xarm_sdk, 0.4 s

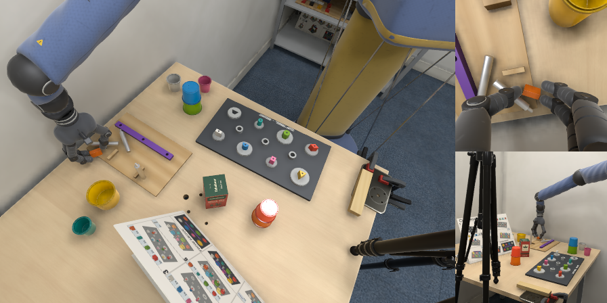R 441 -1087 40, 0 1 -100, 72 -70 -1, 35, tips 0 -29 175, 15 28 177, -15 28 177. Base. Camera 831 -668 783, -49 4 -87, -4 100 7
arm.set_servo_cartesian([441.2, -1087.4, 40.4, -179.7, -0.2, 45.7])
arm.set_gripper_position(194)
arm.move_thumb(0.0, -28.9, 175.4)
arm.move_index(15.2, 28.5, 177.1)
arm.move_middle(-15.2, 28.4, 177.1)
base.move(0.0, 0.0, 0.0)

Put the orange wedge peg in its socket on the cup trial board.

arm.set_servo_cartesian([441.8, -1087.3, 39.4, -179.7, -0.2, 45.7])
arm.set_gripper_position(220)
arm.move_thumb(0.0, -31.8, 176.6)
arm.move_index(15.2, 30.1, 178.3)
arm.move_middle(-15.2, 30.1, 178.2)
